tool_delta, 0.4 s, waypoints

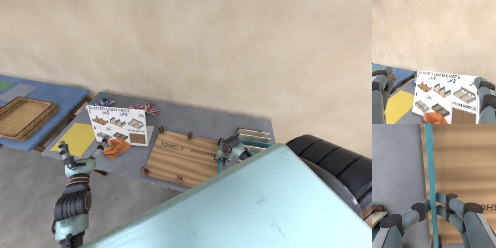R 228 806 273, -1 100 -2, -97 0 23, 1, tips 0 -10 144, 12 8 146, -12 8 146. L -421 469 237, -32 5 95, 94 17 31, 126, tips 0 75 145, 12 -74 147, -12 -74 147. Base. Head -25 55. Camera 903, 0 82 57, 100 0 0

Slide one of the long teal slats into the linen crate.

R503499510501498500499t500526485i500479488m500477487 L500500500 B500500500 E501500
